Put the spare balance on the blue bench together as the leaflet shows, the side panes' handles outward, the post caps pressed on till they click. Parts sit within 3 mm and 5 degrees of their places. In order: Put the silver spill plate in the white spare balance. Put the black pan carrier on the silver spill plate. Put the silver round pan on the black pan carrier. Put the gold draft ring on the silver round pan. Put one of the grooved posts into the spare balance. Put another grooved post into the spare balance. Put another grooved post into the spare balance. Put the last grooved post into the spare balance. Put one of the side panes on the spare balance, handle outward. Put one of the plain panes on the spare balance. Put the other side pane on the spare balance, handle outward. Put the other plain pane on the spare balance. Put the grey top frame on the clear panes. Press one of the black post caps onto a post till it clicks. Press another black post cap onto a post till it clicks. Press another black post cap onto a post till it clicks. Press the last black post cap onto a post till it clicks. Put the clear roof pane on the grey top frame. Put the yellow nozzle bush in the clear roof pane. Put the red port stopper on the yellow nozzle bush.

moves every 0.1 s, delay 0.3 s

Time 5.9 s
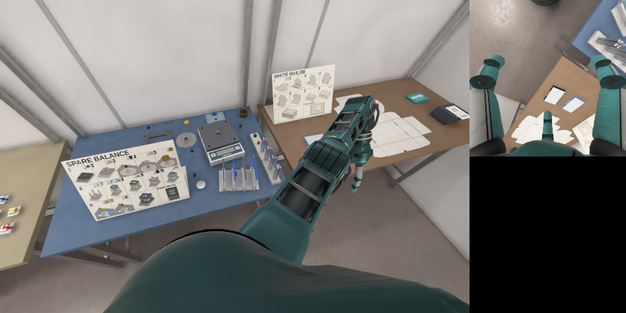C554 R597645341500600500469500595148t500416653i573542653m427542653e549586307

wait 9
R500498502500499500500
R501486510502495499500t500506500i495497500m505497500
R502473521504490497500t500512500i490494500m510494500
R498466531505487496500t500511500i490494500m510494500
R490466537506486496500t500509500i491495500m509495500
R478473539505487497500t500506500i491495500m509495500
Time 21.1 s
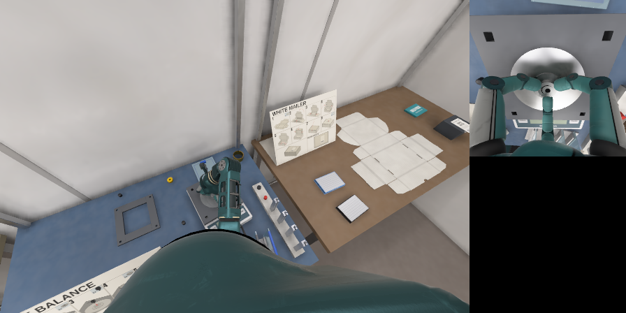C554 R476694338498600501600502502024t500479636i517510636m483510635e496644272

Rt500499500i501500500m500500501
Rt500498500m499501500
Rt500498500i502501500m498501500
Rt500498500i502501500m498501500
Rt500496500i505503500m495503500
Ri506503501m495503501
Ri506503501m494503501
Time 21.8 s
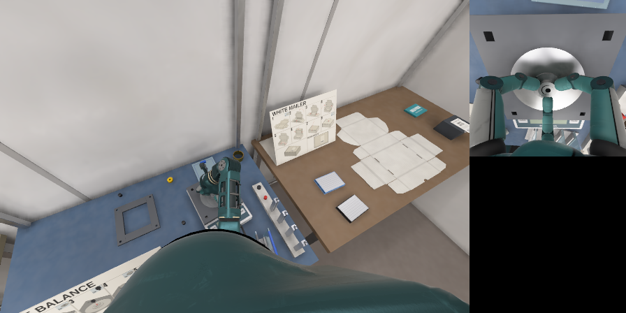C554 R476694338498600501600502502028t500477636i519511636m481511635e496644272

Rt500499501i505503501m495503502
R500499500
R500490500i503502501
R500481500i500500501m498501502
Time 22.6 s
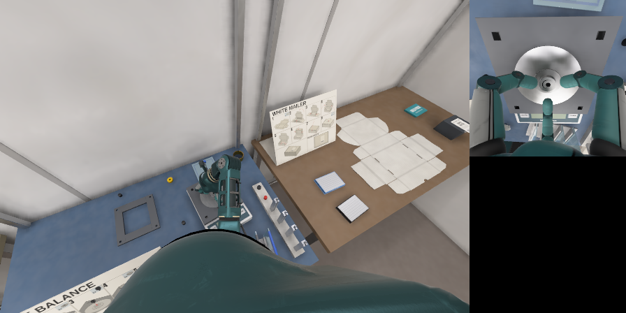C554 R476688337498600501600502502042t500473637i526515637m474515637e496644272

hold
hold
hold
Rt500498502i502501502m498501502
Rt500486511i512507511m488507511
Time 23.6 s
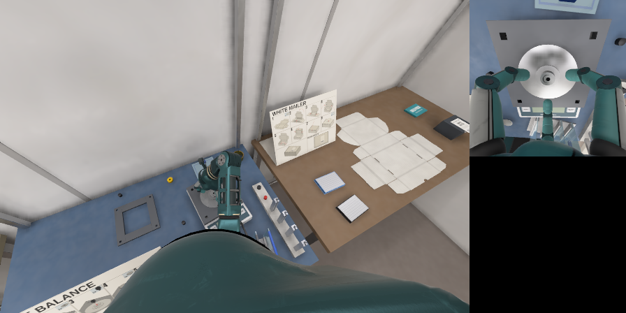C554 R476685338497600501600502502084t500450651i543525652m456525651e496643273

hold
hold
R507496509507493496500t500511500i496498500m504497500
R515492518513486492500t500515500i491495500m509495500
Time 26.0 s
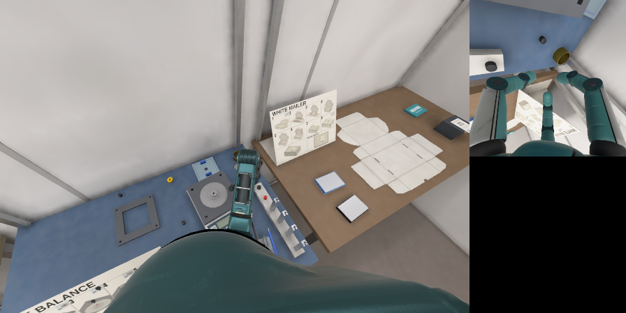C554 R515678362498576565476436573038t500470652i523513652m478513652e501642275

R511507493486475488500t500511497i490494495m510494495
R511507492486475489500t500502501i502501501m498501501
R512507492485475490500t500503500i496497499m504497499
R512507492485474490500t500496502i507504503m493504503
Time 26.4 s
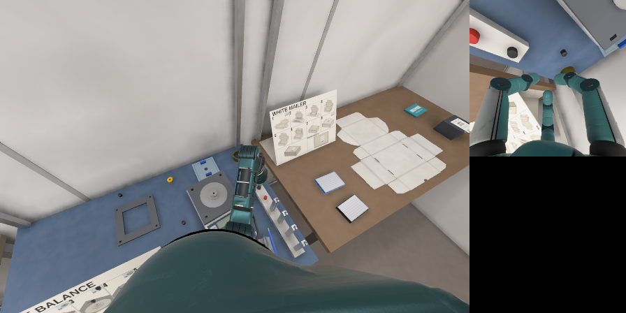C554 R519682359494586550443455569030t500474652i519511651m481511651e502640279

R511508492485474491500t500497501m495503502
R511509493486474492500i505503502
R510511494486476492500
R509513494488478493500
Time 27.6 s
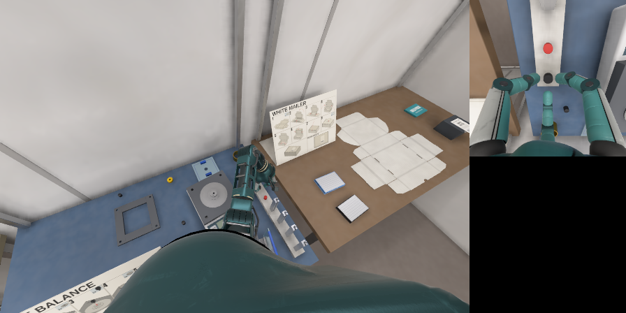C554 R530695351500600499400500507031t500476652i521512652m479512652e503636287

R499514502
R499516501
R499513501
R499507500
R500502500
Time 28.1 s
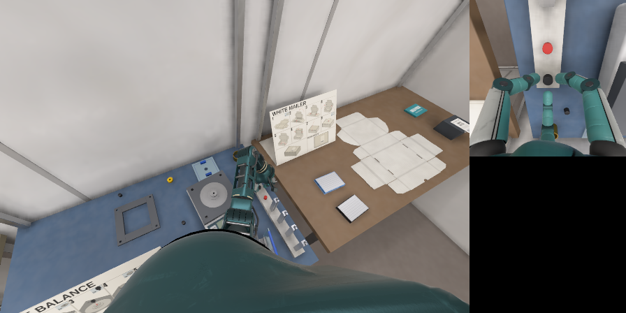C554 R530698351500600500400500508031t500476652i521512652m479512652e503636288

hold
R500502500500499500500
hold
hold
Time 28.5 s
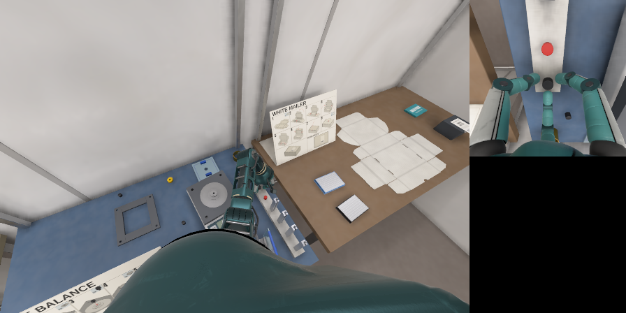C554 R530701352500600500400500508031t500476652i520512652m480512652e503636288

Rt500503500i498499500m502499500
Rt500505500i496498500m504498500
hold
Rt500505500i496498500m504498500
Rt500505500i496498500m504498500
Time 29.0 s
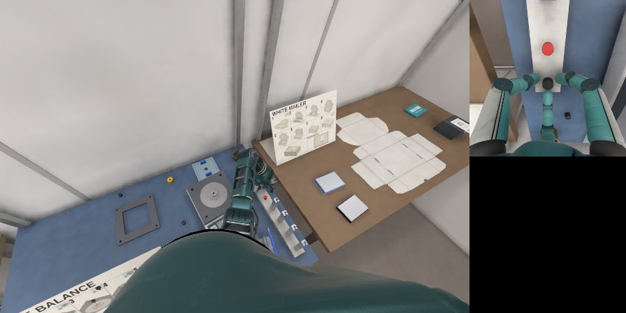C554 R530701352500600500400500507030t500476652i520512652m480512652e503636288

Rt500505500i496498500m504498500
Rt500505500i496497500m504498500
Rt500499500i495497500m499500500
Rt500499500
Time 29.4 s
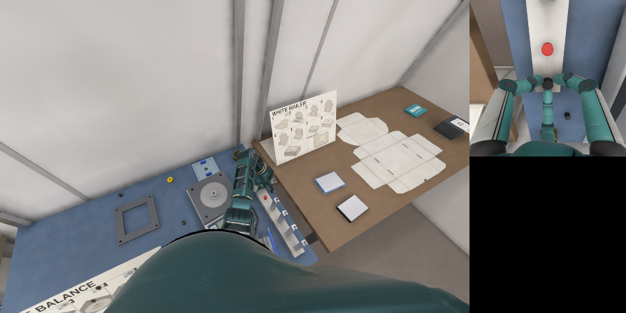C554 R530701352500600500400500507020t500483652i517510652m484509652e503636288

Ri494497499
Rt500504499i496497498m504498499
Rt500508497i492495496m510494496
Rt500512495i488493493m515491493
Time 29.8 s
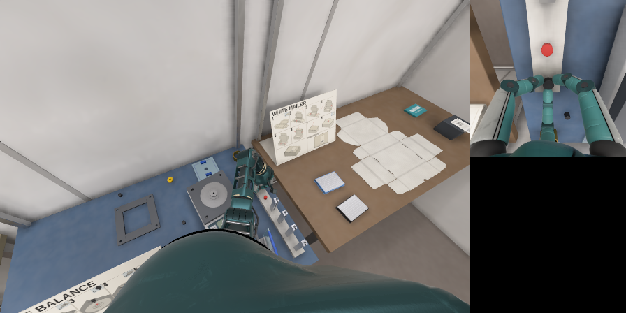C554 R530701352500600499400500507019t500484653i516509653m484509653e503636289

Rt500511495i486492492m515491492
hold
Rt500510495
hold
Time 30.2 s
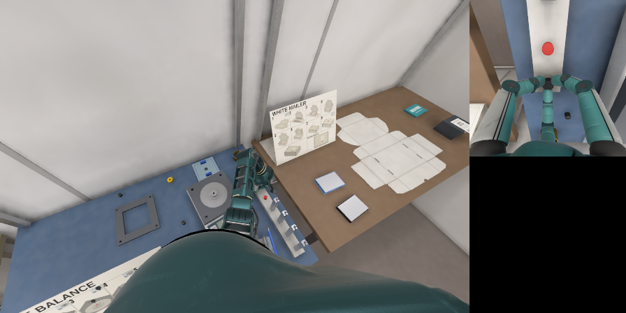C554 R530701352500600500400500507014t500486652i514508652m486508652e503636288

hold
Rt500506497i492495496m509495496
Rt500501499i498499499m502499499
Rt500499500i501500500m499500500
Rt500499500i501501500m499501500
Rt500498500i502501500m498501500
Rt500497500i502501500m498501500
Rt500491500i507504500m493504500
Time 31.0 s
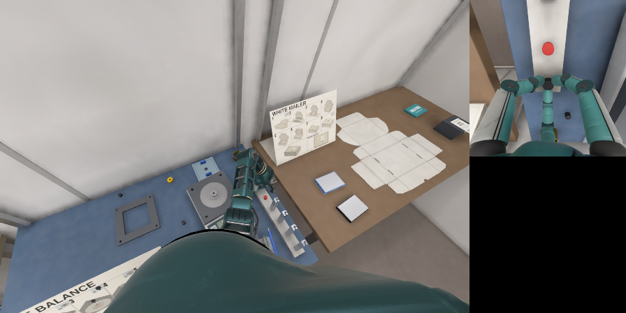C554 R530701352500600500400500507016t500485652i514508652m485509652e503636288

Rt500490500i508505500m492505500
Rt500490501i508505501m492505501
Rt500493501i506504501
R500499499t500497501i502501501m498501501
R500492499t500505499i495497498m505497498
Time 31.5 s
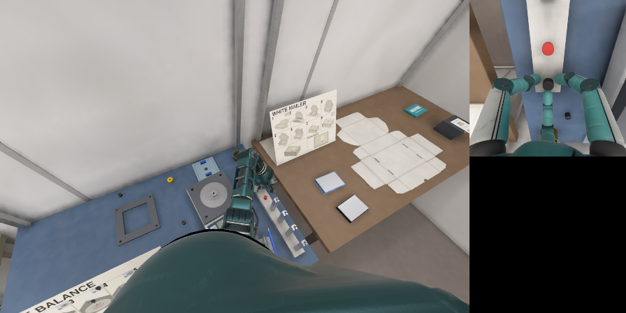C554 R530701352500600500400500507031t500477652i520512652m479512652e503636288

R500486500t500511496i488493495m512493495
R500484500t500512496i486492494m514492494
R500488500t500497501i504502502m496502502
R500494499t500493503i508504504m493504504
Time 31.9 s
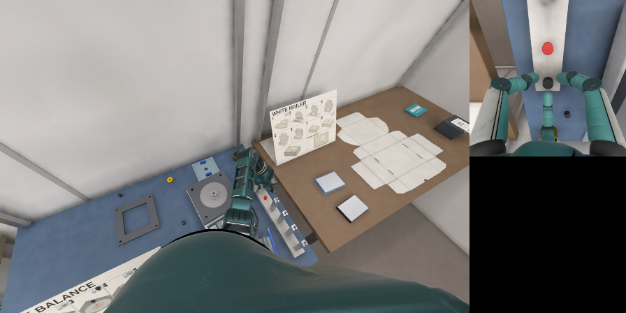C554 R530699351500600500400500507031t500476652i520512651m479512651e503636287

R500498500
Rt500498501
hold
R500498500
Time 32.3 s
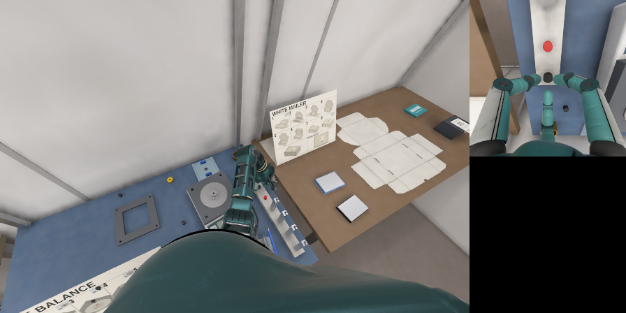C554 R530695351500600500400500507029t500477652i519511651m481511652e503636287

R500493500
R500493500
R500501500
R500508500
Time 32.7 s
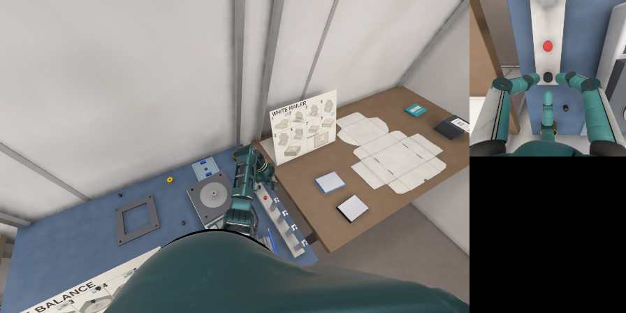C554 R530694351500600500400500507031t500476652i521512652m479512652e503636287

hold
hold
R500500500
hold
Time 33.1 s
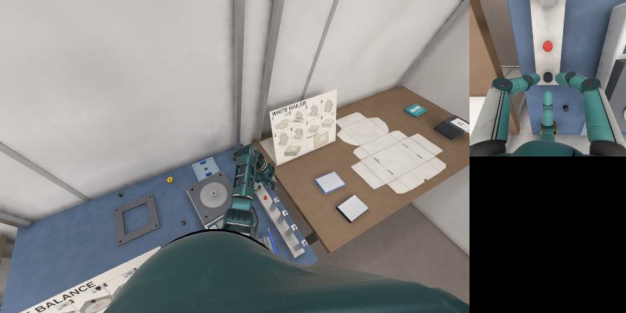C554 R530695351500600500400500507031t500476652i521512652m479512652e503636287

hold
R500507500
R499514500
R499516501
R500513501
R500507500
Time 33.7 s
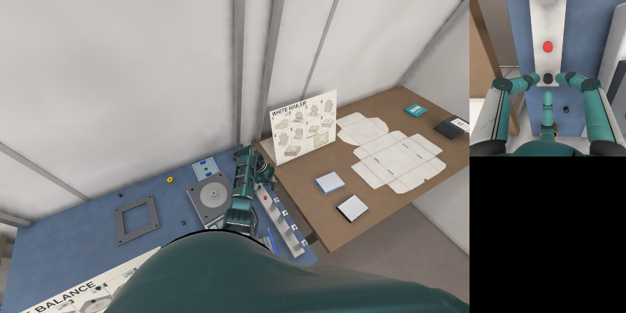C554 R530697351500600500400500507031t500476652i521512652m479512652e503636287

hold
hold
Rt500504500i497498500m503498500
hold
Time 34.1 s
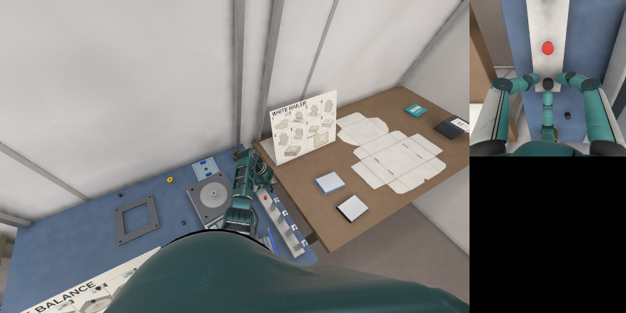C554 R530701352500600500400500507031t500476652i521512652m480512652e503636288

Rt500504500m504498500
Rt500504500i497498500m503498500
Rt500504500i497498500m503498500
Rt500504500i497498500m503498500
Rt500504500i497498500m503498500
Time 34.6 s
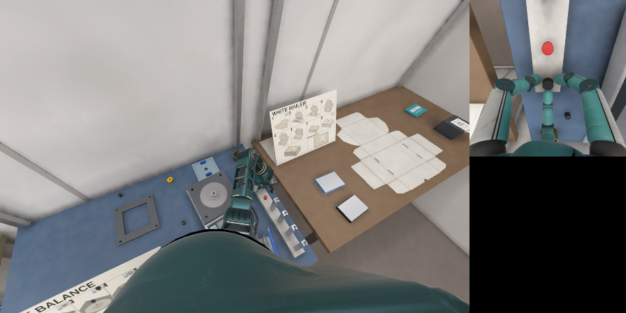C554 R530701352500600500400500507025t500480652i518510652m482510652e503636288

Rt500502500i496498500m501499500
Rt500503499i496498498m504498498
Rt500506496i491495495m509495495
Rt500510494i487493492m514492492
Ri488493493m513493493
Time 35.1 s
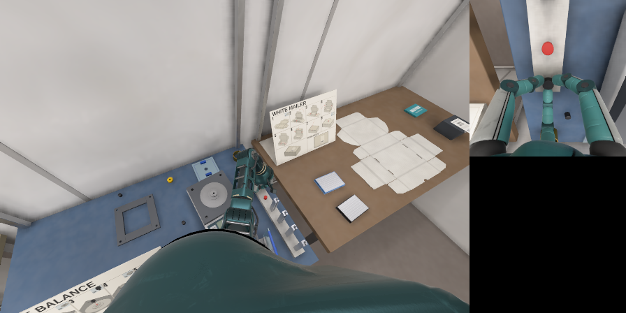C554 R530701352500600500400500507017t500484653i515509653m485509653e503636288

Rt500509496
hold
hold
R500491500
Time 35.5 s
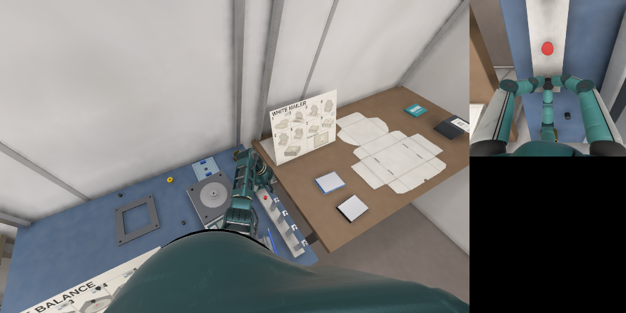C554 R529701351500600500400500507015t500485651i514508651m486508651e503636288

R497481499500499500500
R486473497500495500500
R473471493500491500500
R461473491499487500500
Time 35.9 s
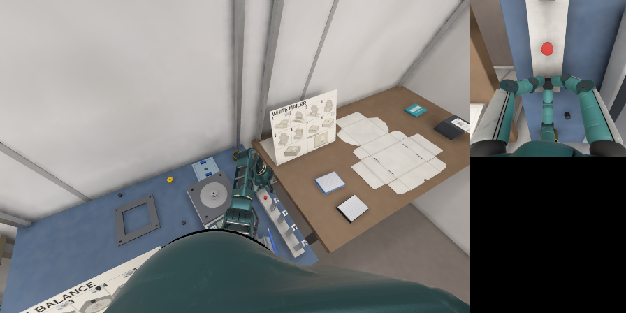C554 R530700351500600500400500507015t500485651i514508651m486508651e503636288

R453477488499485500500
R450479488499484500500
R450481488499483500500
R450483488499483501500
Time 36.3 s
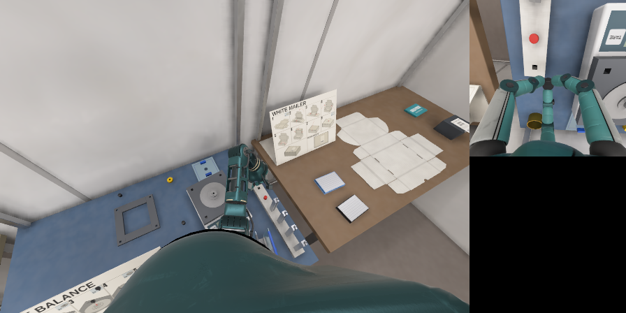C554 R519688349500600500400500495015t500485651i514508651m486508651e498639283

R449485487499483501500
R449487487499483501500
R451492487499483500500
R464504490500487500500
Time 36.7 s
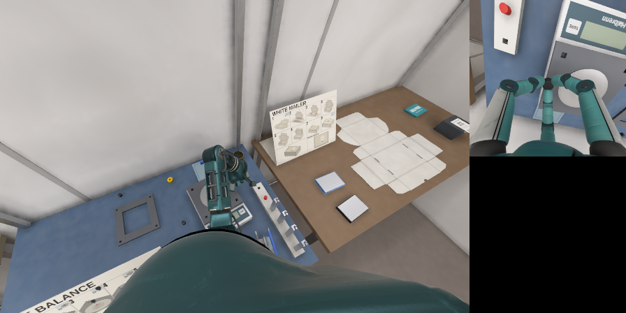C554 R498680344501600499404501471015t500485651i514508651m486508651e491642276

R478514494500493501500
R491512498
R498505500
hold
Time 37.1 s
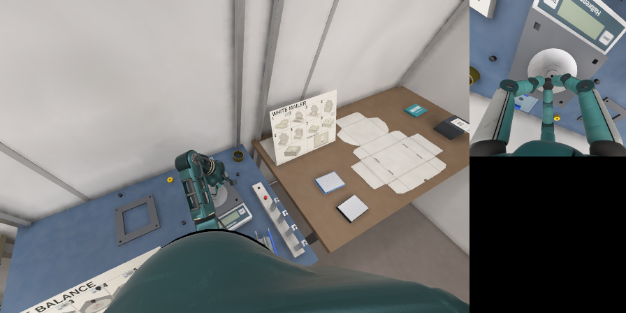C554 R479677338502600499414501450015t500485651i514508651m486508651e485643272

hold
R500500500500499500500
hold
R500500500500500500500
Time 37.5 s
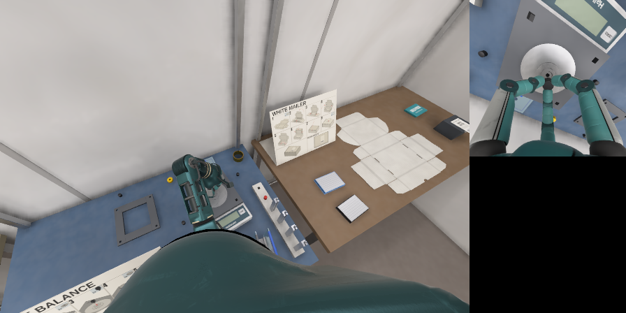C554 R476680338501600499415500448015t500485651i514508651m486508651e485643271

hold
hold
R501506500500500501500
R501511500501500502500
R501510500
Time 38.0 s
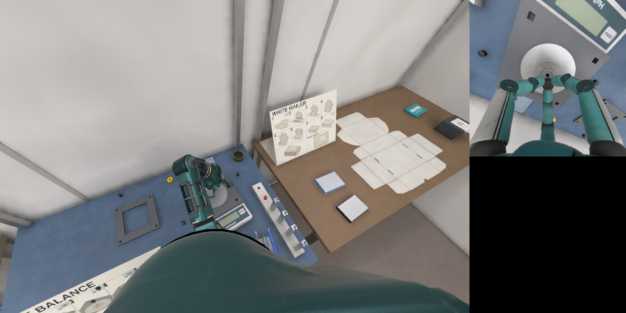C554 R476680338501600499415500447015t500485651i514508651m486508651e485643271

R500505500
R500503500
R500503500
R500502500
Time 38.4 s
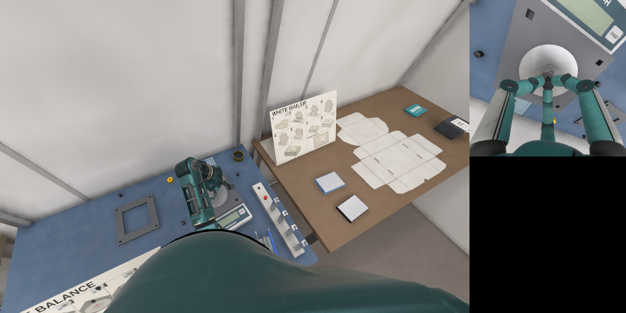C554 R476684338499600500415499447015t500485651i514508651m486508651e486644270

hold
hold
R500505500
R500509500
R500507500
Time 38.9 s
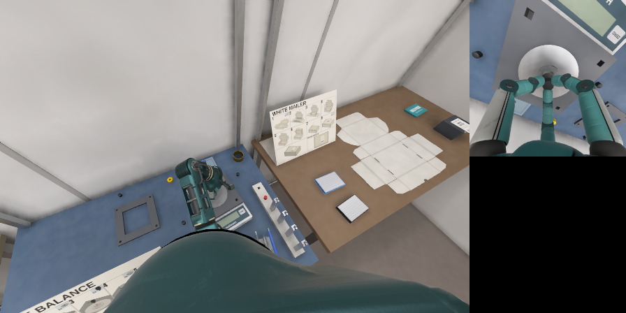C554 R476685338499600500415499447015t500485651i514508651m486508651e486644270

hold
hold
Rt500504498i494497497m506496497
Rt500501500i499500500m501500500
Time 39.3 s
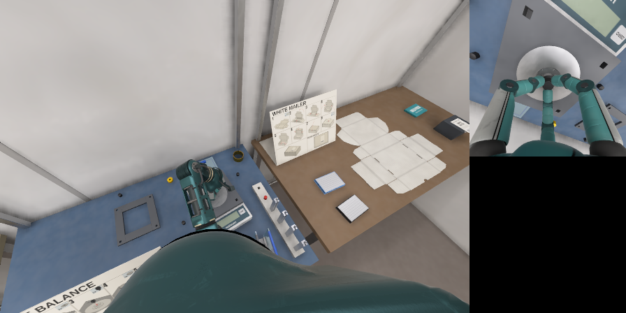C554 R476687338499600500415499447015t500485651i514508651m486508651e486644269

Rt500499500i501500500m499500500
Rt500498500i501501500m499501500
Rt500498500i502501500m498501500
Rt500497500i502501500m498501500
Rt500497500i503501500m497502500
Rt500497500
Rt500497500i502501500
hold
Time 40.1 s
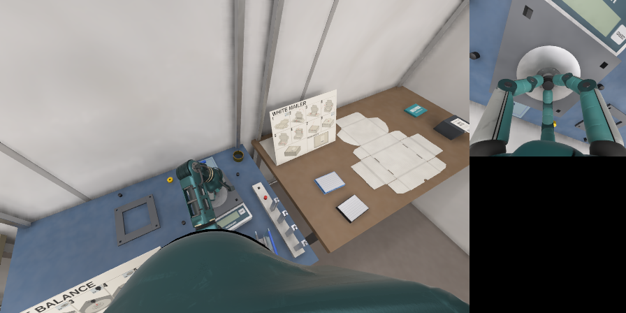C554 R476687338499600500415499447020t500482652i516509652m484509652e486644269

R500495500t500498501m499501501
R500486500i501501501
R500484500
hold
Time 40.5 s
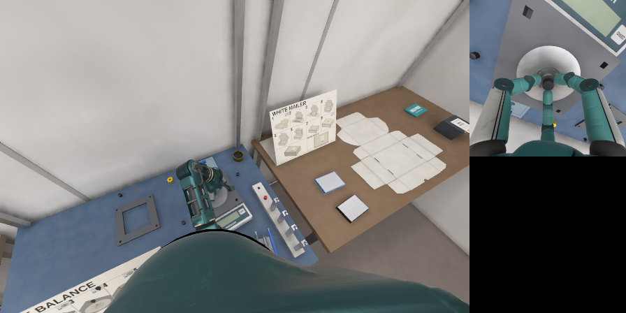C554 R476687338499600500415499447027t500478652i519511652m481511652e486644269

R500498500
hold
hold
hold
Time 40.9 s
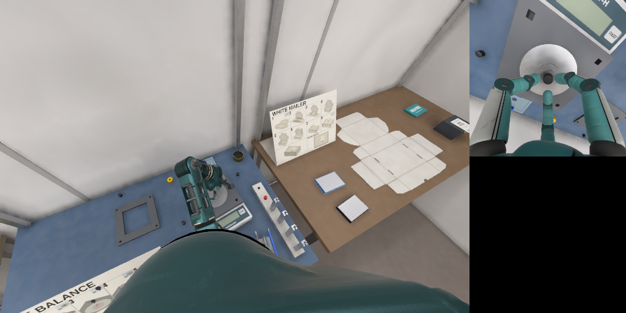C554 R476682338499600500415499447030t500477653i520512653m480511653e486644270

R510491507500506500500t500495500i504502500m496502500
R520482516500512499500t500489500i509505500m491505500
R526480525500516499500t500485500i513507500m487508500
R527483529500518499500
R524486528500516500500
R518490522500512500500
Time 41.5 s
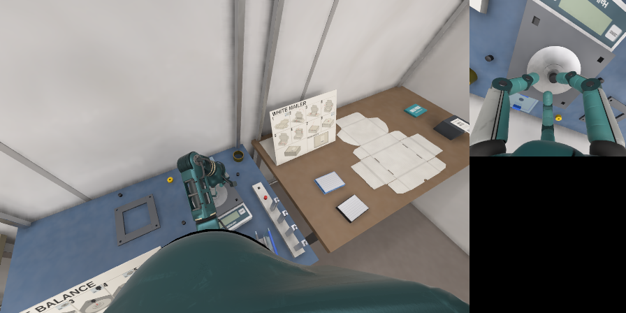C554 R479680340499600500412499452034t500474653i522513653m478512653e486642274

R510494512500507499500
hold
hold
hold
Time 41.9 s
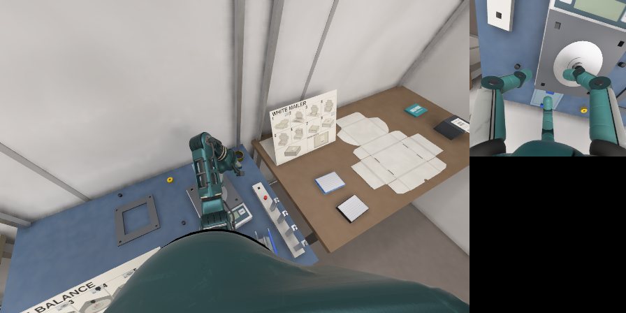C554 R490673352499600500403499476060t500461653i533519653m467519653e487636287

hold
hold
B497500501
B487500505
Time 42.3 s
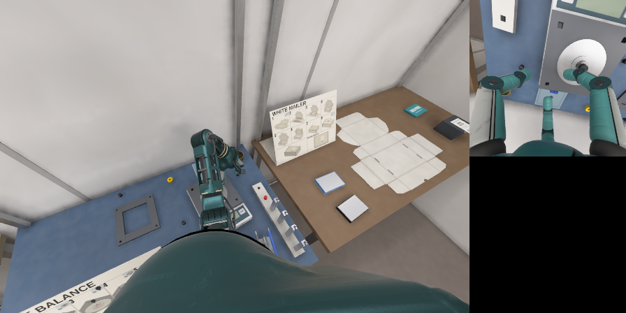C554 R491672353500600500402500478061t500461653i533519653m466519653e487635288

B474500510
B461499515
B450499520
B442499522
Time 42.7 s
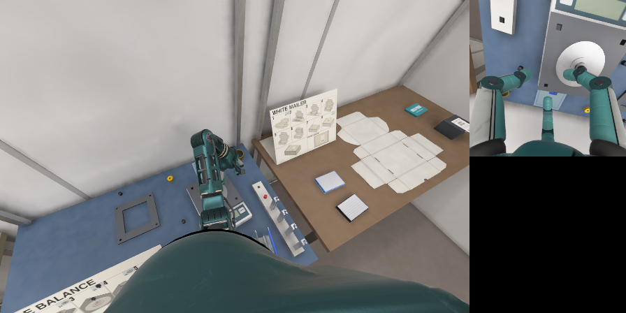C554 R491673352500600499402500478061t500461653i533519653m466519653e487635287

B438499523
R500500500 B437498524
B439498523
B444499519
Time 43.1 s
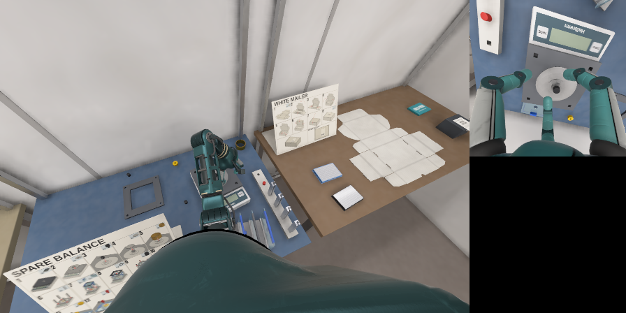C554 R491672353500600500402500478061t500461653i533519653m466519653e487635292

B453499515
B465499512
B478500508
B492500503
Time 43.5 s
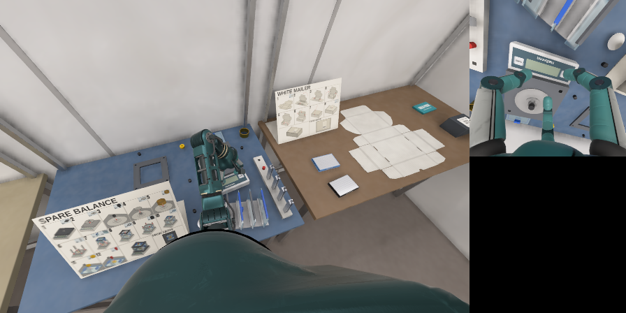C554 R491672353500600500402500478061t500461653i533519653m466519653e486635291

B504500512
B514500529
B521501547
B526501558
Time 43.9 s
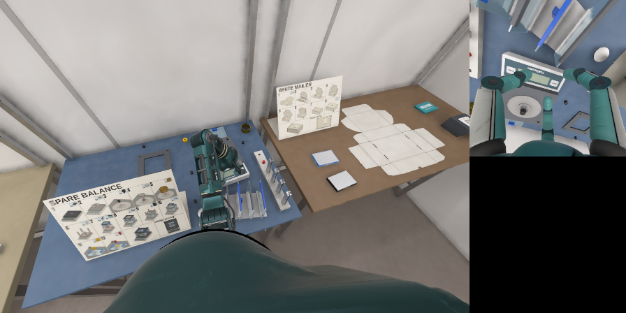C554 R491672354500600500402500478061t500461653i533519653m466519653e487635289

R497500500 B528501562
R498500500500499500500 B527501558
B522501548
R501500499500500500500 B514500531
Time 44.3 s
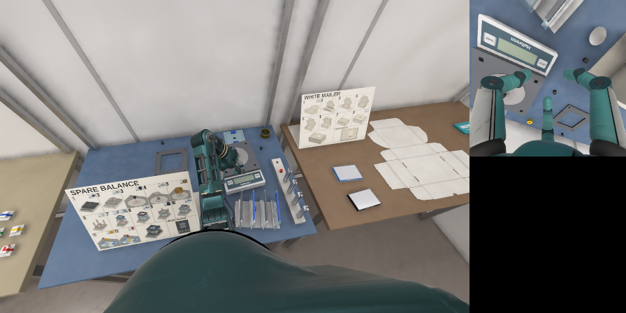C554 R491672353500600500402500478061t500461653i533519653m466519653e488635287

R502499498
R503498497
hold
hold
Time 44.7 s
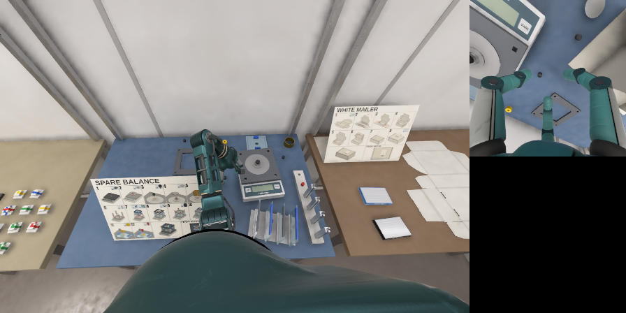C554 R491673353501600499403500478061t500461653i533519653m466519653e488635286

hold
R499501502
hold
hold
